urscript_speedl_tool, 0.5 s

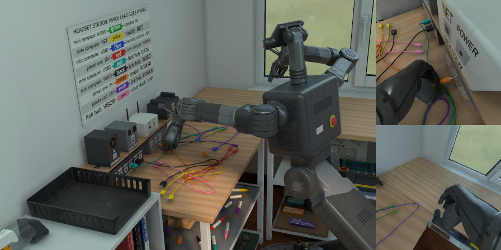R 361 639 2068, -40 91 8, 20 0 98, 6, tips 17 32 107, 18 62 108, 7 43 74, -10 40 66, -21 39 60. L -158 898 1907, -26 89 37, 34 -27 90, 0, tips 17 -38 107, 19 -52 108, 7 -44 68, -10 -41 61, -21 -40 55. Base. Camera 907, -2 38 92, 100 6 0

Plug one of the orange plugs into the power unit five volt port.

speedl(in_tool([0.000, 0.000, 0.000, 0.00, 0.00, 0.00]), a=5) # right
rq_move(238) # right
set_thumb([0.000, 0.000, 0.000]) # right
set_index([0.000, 0.000, 0.000]) # right
set_middle([0.000, 0.000, 0.000]) # right
set_ring([0.000, 0.000, 0.000]) # right
set_little([0.000, 0.000, 0.000]) # right
speedl(in_tool([0.000, 0.000, 0.000, 0.00, 0.00, 0.00]), a=5) # left
rq_move(255) # left
set_thumb([0.001, -0.007, -0.005]) # left
set_index([0.002, 0.006, -0.004]) # left
set_middle([0.000, 0.000, -0.002]) # left
set_ring([0.000, 0.000, 0.000]) # left
set_little([0.000, 0.000, 0.000]) # left
set_base([0.000, 0.000, 0.000])
